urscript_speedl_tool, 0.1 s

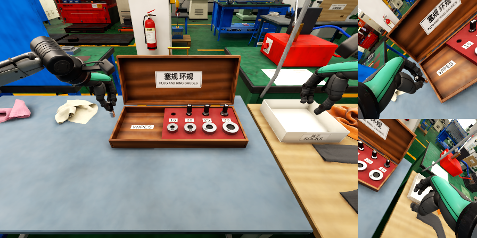R 356 244 340, 0 100 0, 5 0 100, 32, tips 15 23 124, 24 70 125, 6 70 125, -10 40 66, -21 40 59. L -235 311 431, -1 100 0, -11 0 -99, 11, tips 16 -33 124, 24 -58 125, 6 -58 125, -10 -43 56, -22 -41 51. Base. Head 0 33. Camera 449, 0 66 75, 100 0 0

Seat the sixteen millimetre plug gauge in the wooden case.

speedl(in_tool([0.000, 0.000, 0.000, 0.00, 0.00, 0.00]), a=5) # right
rq_move(172) # right
set_thumb([0.000, 0.000, 0.000]) # right
set_index([0.000, 0.000, 0.000]) # right
set_middle([0.000, 0.000, 0.000]) # right
set_ring([0.000, 0.000, 0.000]) # right
set_little([0.000, 0.000, 0.000]) # right
speedl(in_tool([0.150, -0.051, 0.000, 0.00, -0.01, 0.07]), a=5) # left
rq_move(255) # left
set_thumb([0.000, 0.000, 0.000]) # left
set_index([0.000, 0.000, 0.000]) # left
set_middle([0.000, 0.000, 0.000]) # left
set_ring([0.000, 0.000, 0.000]) # left
set_little([0.000, 0.000, 0.000]) # left
set_base([0.000, 0.000, 0.00])
set_head([0.00, 0.00])
